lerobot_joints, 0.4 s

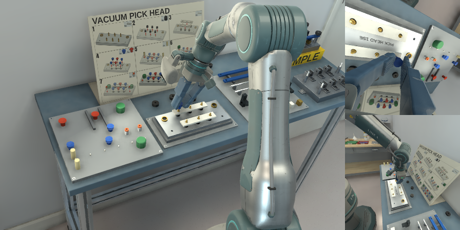R joints 22 30 98 21 61 -30, 555 -124 70, 2 34 -94, 6 94 34, 19. Torso joints 104. Camera -151 403 824, 60 -44 -67, -51 -86 11
{"j1.pos": 21.7, "j2.pos": 29.6, "j3.pos": 97.7, "j4.pos": 21.4, "j5.pos": 60.8, "j6.pos": -30.0, "grip.pos": 21, "t1.pos": 104.3}

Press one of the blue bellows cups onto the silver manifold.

{"j1.pos": 21.9, "j2.pos": 29.9, "j3.pos": 98.0, "j4.pos": 21.8, "j5.pos": 60.0, "j6.pos": -31.0, "grip.pos": 10, "t1.pos": 104.3}
